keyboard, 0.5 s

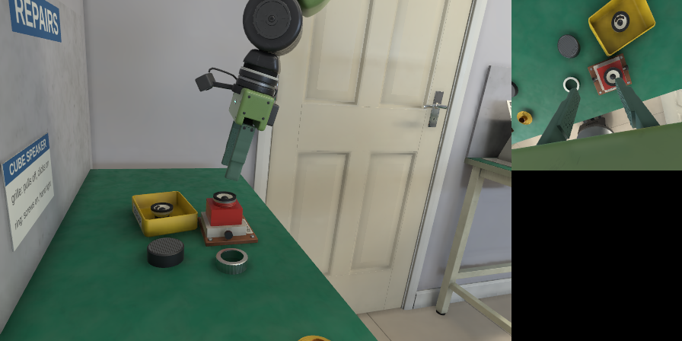R -32 165 563, -23 97 0, -17 -4 98, 61. Camera 302, 2 28 96, 100 -8 0

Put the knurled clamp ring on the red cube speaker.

> d12 f42 s67 i2 q19 l8
